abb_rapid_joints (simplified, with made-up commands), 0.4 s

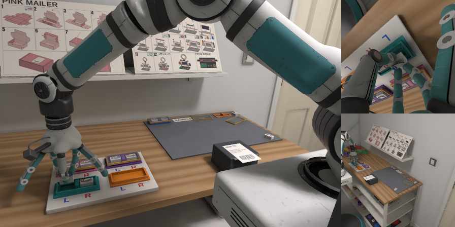R joints -52 46 79 0 54 53, 451 503 64, 0 0 -100, 100 -2 0, 22, tips 0 -19 147, 102 -33 138, 10 14 147, -11 16 147, -101 -33 138. Torso joints 701. Base. Camera -149 446 453, 87 -36 -34, -37 -93 4
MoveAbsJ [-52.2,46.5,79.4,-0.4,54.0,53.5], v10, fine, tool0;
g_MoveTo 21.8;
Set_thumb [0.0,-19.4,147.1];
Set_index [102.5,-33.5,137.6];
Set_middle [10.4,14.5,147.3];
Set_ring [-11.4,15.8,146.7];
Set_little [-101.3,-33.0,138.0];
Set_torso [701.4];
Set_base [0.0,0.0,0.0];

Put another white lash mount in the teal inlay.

MoveAbsJ [-52.2,46.7,79.3,-0.1,53.9,53.0], v10, fine, tool0;
g_MoveTo 6.5;
Set_thumb [0.0,-14.8,144.9];
Set_index [102.4,-33.5,137.6];
Set_middle [8.9,9.8,145.2];
Set_ring [-12.0,13.7,146.2];
Set_little [-101.4,-32.9,137.9];
Set_base [-0.1,0.1,0.0];
